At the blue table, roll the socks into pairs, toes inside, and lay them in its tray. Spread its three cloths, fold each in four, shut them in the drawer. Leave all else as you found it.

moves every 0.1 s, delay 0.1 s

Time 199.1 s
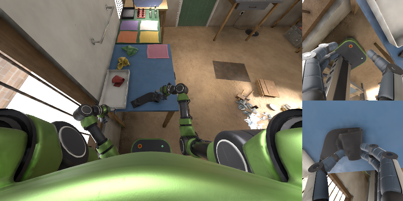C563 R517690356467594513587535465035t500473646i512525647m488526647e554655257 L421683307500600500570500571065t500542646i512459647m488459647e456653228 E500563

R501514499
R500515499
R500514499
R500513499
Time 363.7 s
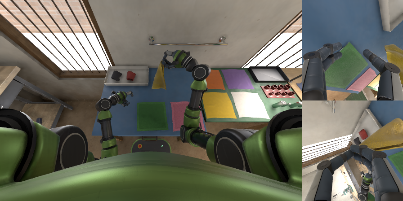C563 R521607375442557558540582459000t500494642i512503644m488508645e557649273 L458672342530588536557453568047t500532645i512468646m488469646e449650228 E500563

hold
hold
hold
B499501500
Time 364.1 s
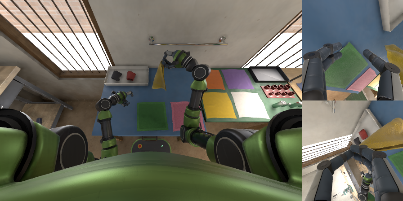C563 R521607375442557558540582459000t500494642i512503644m488508645e557649273 L458672342530588536557453568047t500532645i512468646m488469646e449650228 E500563

B496507500
B490515500
B484524500
B478533500
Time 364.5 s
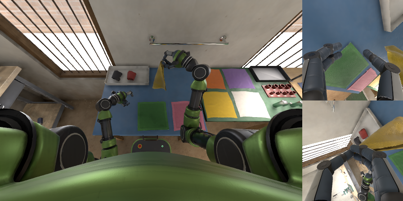C564 R515608369442557558540582459000t500494642i512503644m488508645e550650267 L453673337530589536557454568047t500532645i512468646m488469646e443651222 E500563

B473540500
B470546501
B467550501
B465553500
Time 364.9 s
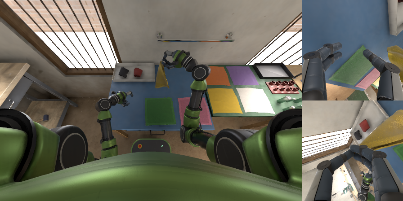C563 R518607372442557558540582460000t500494642i512503644m488508645e554650270 L455673339530588536557453568047t500532645i512468646m488469646e447651225 E500563

B464555500
B464555500
R499499499 B464554500
B466551501
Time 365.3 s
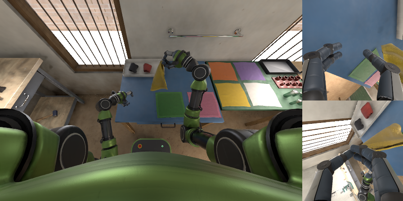C563 R513612373441557557541582460000t500494642i512503644m488508645e551654272 L451677339530588536556453568047t500532645i512468646m488469646e444655225 E500563

B469547501
B473541500
B478534500
B483526500
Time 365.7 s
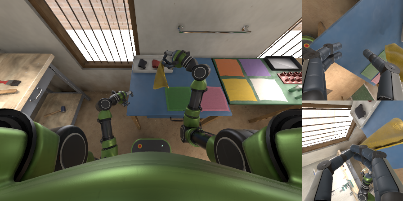C563 R519606373442557558540582459000t500494642i512503644m488508645e556648271 L457672340531588536557453567047t500532645i512468646m488469646e448650227 E500563

B488518500
B494509500
hold
hold
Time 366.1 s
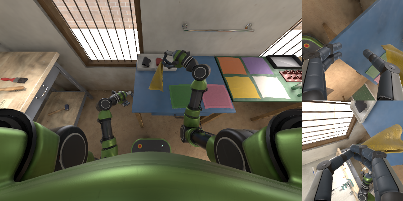C563 R521608373442557558541582459000t500494642i512503644m488508645e558651272 L459674341530588536557453567047t500532645i512468646m488469646e450652227 E500563

hold
hold
hold
hold
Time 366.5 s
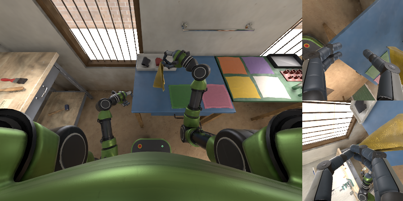C563 R518610376441557557541582460000t500494642i512503644m488508645e555652275 L456675343530588536556453568047t500532645i512468646m488469646e448653229 E500563

hold
hold
hold
hold
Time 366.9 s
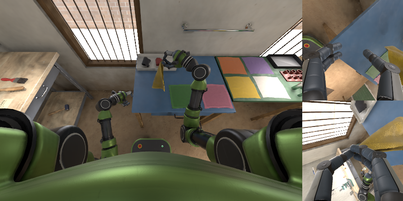C563 R519609377442557557541582460000t500494642i512503644m488508645e556652275 L457675344530588536556453568047t500532645i512468646m488469646e449653229 E500563

hold
hold
hold
hold
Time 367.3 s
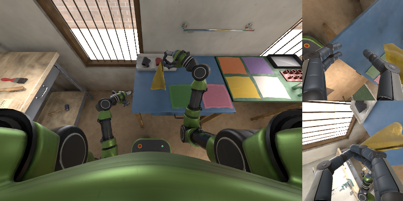C563 R518609376441557557541582460000t500494642i512503644m488508645e556652275 L457675343530588536556453568047t500532645i512468646m488469646e448653229 E500563

hold
hold
hold
hold
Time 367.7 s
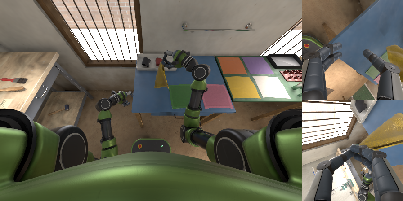C563 R518609377441557557541582460000t500494642i512503644m488508645e556652275 L457675343530588536556453568047t500532645i512468646m488469646e448653229 E500563

hold
hold
hold
hold
